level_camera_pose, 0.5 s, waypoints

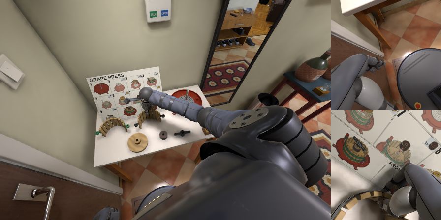R -124 676 497, 6 97 -22, -26 22 94, 0, tips 15 34 124, 18 56 126, 6 44 68, -10 40 60, -21 40 54. L -195 684 -56, 37 87 -32, 45 -47 -76, 96, tips 15 12 123, 21 -106 124, 4 -106 125, -13 -107 122, -28 -104 102. Base. Head -39 53. Camera 742, 0 80 60, 100 1 0
R469669374506597478474522594000t500500500i500500500m500500500r500500500l500500500 L451671236537587468545453424096t500500500i500500500m500500500r500500500l500500500 B500500500 E500500

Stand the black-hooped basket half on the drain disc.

R470669375506597478474522594000t502514495i501486495m500501495r499502497l500501497 L452671236
